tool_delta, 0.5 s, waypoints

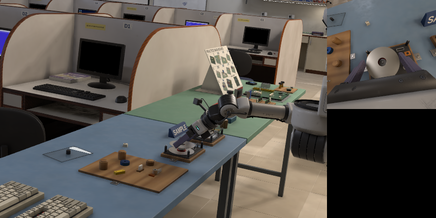R 115 519 1697, -62 72 32, 46 0 89, 94. Camera 578, 2 23 97, 100 -8 0

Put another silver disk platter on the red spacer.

R493500508500501500492
